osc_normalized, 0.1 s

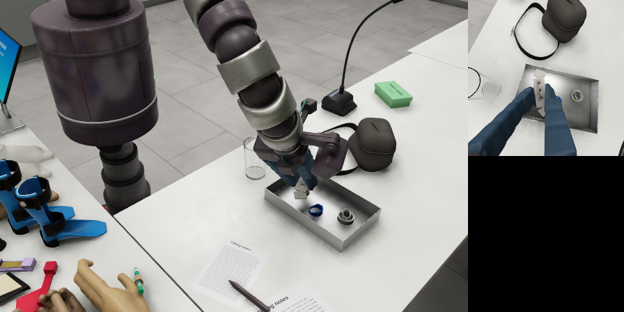R 570 -361 62, 35 39 -85, 89 -41 17, 26. Camera 434 -1080 673, -4 80 -60, 100 5 0

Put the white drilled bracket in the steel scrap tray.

[0.000, 0.000, -0.067, 0.000, 0.000, 0.000, 1.00]
